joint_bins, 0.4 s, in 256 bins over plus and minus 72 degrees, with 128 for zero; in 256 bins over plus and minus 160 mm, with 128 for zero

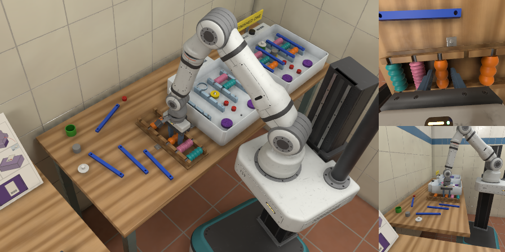R joints 62 43 124 0 13 104, 253 -369 32, 0 0 -100, 24 -97 -1, 44. Torso joints 553. Base. Camera 796 485 1255, -38 -54 -75, -85 51 7

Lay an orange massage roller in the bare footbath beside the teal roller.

128 128 128 128 128 128 0 128 128 128 128
